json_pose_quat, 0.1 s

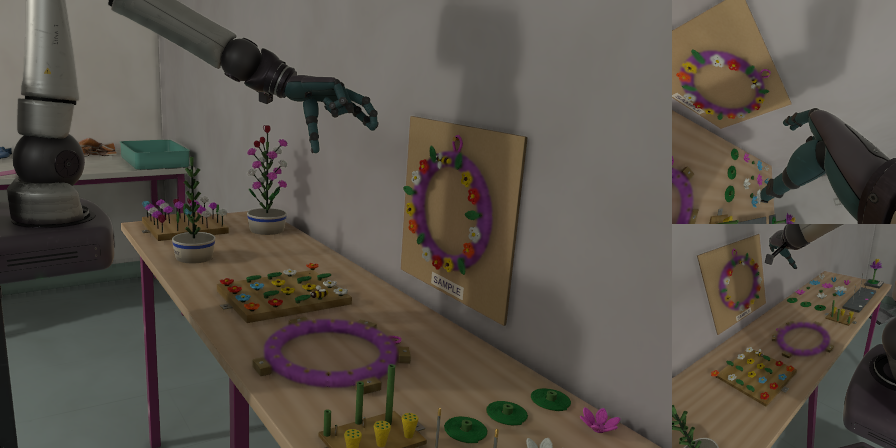R 535 -221 407, 17 -60 -78, 89 -24 38, 96, tips 15 -12 123, 24 105 124, 6 106 125, -10 40 66, -22 39 60. Base. Camera -92 -1206 557, 51 82 -26, 85 -52 3
{"arm": {"position": [0.535, -0.221, 0.407], "rotation": [0.313, 0.780, 0.531, -0.105], "gripper": 0.096, "thumb": [0.015, -0.012, 0.123], "index": [0.024, 0.105, 0.124], "middle": [0.006, 0.106, 0.125], "ring": [-0.010, 0.040, 0.066], "little": [-0.022, 0.039, 0.060]}, "base": [0.000, 0.000, 0.000]}

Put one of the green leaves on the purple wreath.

{"arm": {"position": [0.539, -0.207, 0.408], "rotation": [0.262, 0.892, 0.362, -0.067], "index": [0.023, 0.106, 0.124], "little": [-0.021, 0.039, 0.059]}}
